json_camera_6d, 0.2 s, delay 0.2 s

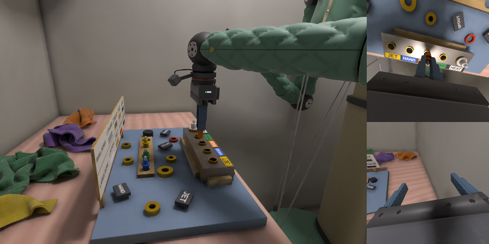R 116 -307 1017, -92 29 28, 5 -61 79, 110. L 52 9 606, -1 95 31, -17 -31 94, 11. Camera 322, 1 -95 -31
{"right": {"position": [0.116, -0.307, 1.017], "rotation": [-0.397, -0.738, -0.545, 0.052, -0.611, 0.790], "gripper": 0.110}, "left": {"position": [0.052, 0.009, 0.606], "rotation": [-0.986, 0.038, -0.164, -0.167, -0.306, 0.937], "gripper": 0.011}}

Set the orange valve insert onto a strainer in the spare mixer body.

{"right": {"position": [0.114, -0.306, 1.017], "rotation": [-0.398, -0.738, -0.545, 0.051, -0.611, 0.790], "gripper": 0.110}, "left": {"position": [0.057, 0.013, 0.608], "rotation": [-0.986, 0.043, -0.163, -0.168, -0.306, 0.937], "gripper": 0.008}}
